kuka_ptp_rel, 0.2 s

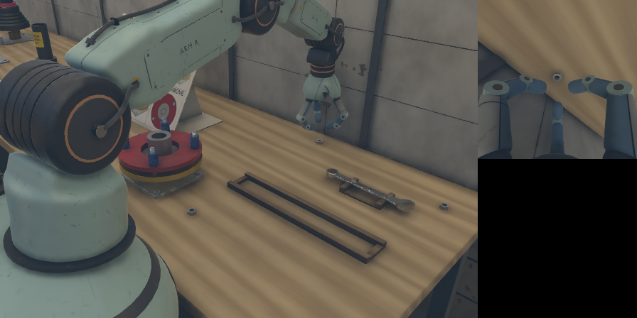R joints -10 64 44 -1 59 -97, 685 123 51, 9 2 -100, -30 96 -1, 36, tips 0 -26 132, 22 13 132, -22 13 133. Torso joints 285. Base. Camera -217 -504 544, 61 63 -48, 72 -70 0

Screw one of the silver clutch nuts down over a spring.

PTP_REL {A1 0.21, A2 3.43, A3 -5.54, A4 0.23, A5 3.15, A6 -0.79}
GRIP(35.5)
